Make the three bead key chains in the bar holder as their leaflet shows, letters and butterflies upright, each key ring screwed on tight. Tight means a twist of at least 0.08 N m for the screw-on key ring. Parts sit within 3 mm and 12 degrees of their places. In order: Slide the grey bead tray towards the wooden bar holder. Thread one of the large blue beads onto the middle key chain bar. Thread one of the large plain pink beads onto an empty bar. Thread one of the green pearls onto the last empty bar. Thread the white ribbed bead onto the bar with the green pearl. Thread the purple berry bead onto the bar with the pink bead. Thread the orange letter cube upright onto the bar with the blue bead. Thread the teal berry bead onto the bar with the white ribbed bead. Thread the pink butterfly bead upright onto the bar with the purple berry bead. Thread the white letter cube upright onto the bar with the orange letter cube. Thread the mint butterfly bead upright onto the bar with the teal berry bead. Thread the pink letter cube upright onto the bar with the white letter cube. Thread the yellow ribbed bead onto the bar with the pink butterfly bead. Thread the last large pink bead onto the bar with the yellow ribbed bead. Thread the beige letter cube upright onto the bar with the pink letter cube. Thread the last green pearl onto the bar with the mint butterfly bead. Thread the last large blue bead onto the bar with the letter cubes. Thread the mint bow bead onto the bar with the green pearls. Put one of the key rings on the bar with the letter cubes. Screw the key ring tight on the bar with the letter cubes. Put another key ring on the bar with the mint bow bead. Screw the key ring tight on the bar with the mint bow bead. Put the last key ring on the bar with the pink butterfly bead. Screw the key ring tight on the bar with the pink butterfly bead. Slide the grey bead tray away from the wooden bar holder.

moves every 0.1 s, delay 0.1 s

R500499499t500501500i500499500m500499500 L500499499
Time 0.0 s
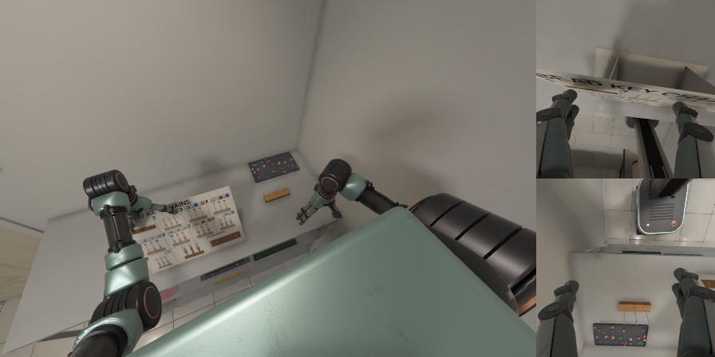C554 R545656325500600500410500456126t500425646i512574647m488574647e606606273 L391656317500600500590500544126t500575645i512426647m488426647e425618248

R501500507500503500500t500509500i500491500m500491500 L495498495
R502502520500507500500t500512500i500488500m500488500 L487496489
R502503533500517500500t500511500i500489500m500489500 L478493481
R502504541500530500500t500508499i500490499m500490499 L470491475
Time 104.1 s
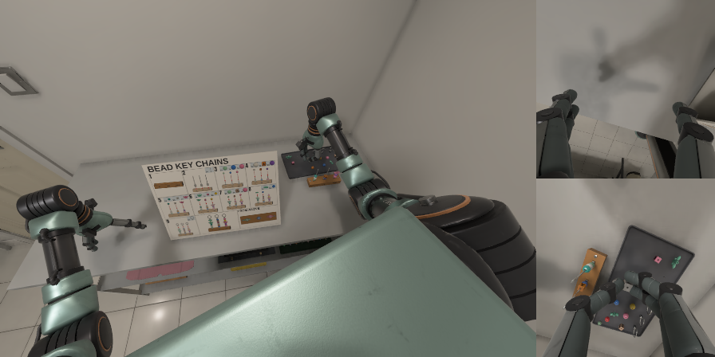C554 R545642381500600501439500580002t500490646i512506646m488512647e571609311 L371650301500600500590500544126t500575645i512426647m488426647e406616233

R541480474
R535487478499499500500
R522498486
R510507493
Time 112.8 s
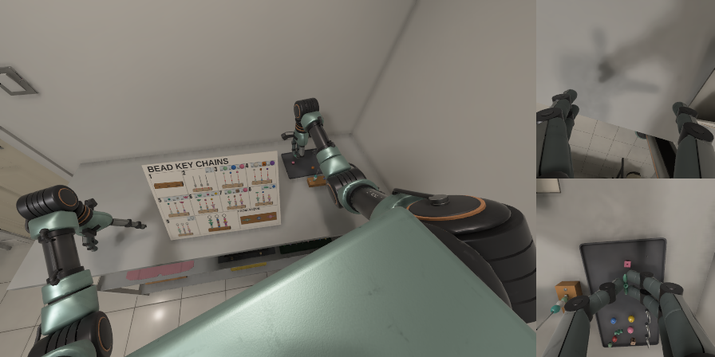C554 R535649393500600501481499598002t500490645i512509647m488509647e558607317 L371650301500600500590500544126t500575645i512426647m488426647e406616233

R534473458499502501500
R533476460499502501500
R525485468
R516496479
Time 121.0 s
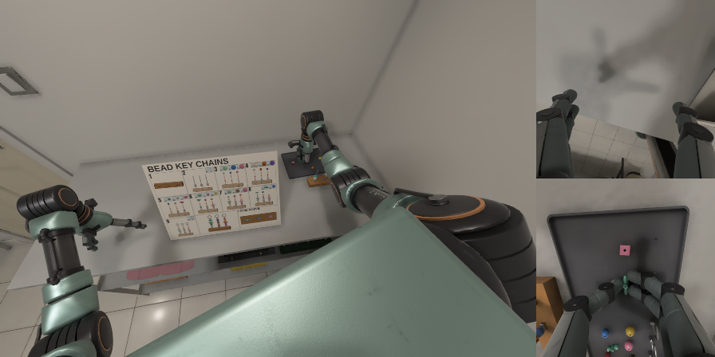C554 R542664397500600500480500598006t500488646i512511647m488511647e558605319 L371650301500600500590500544126t500575645i512426647m488426647e406616233

hold
hold
hold
hold
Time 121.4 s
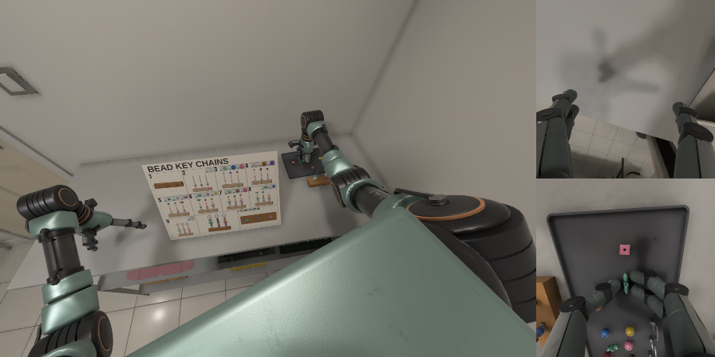C554 R542664397500600500480500598013t500484646i512514647m488515647e559605319 L371650301500600500590500544126t500575645i512426647m488426647e406616233

R500484499t500501500
R500472499
R499481500500500501500m500499500
R499497500
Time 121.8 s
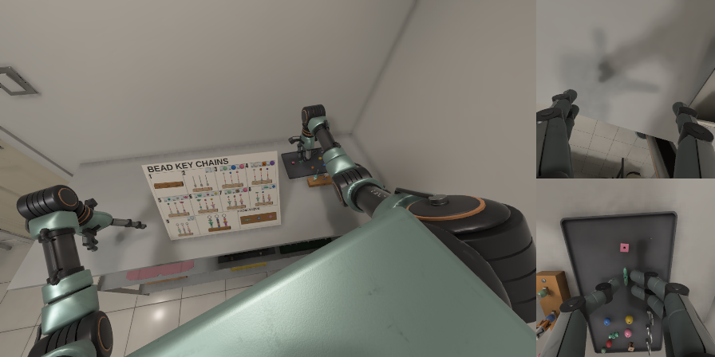C554 R542657397500600500480500598013t500485646i512514647m488515647e560605319 L371650301500600500590500544126t500575645i512426647m488426647e406616233

R499502500
hold
R500499499
hold
R500500498
R500506498500498500500
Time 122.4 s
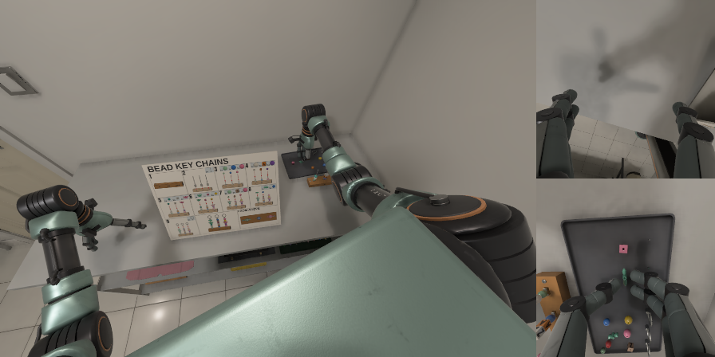C554 R541658397499600500480500598012t500485646i512514647m488514647e559604320 L371650301500600500590500544126t500575645i512426647m488426647e406616233

R501512498
R501513498
R500510498500499500500
R500505498
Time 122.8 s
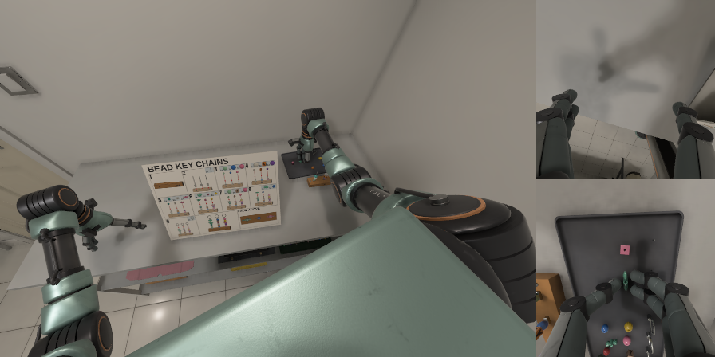C554 R541662397500600500478500598012t500485646i512514647m488514647e559605319 L371650301500600500590500544126t500575645i512426647m488426647e406616233

hold
hold
hold
Rt500506500i500494500m500494500
hold
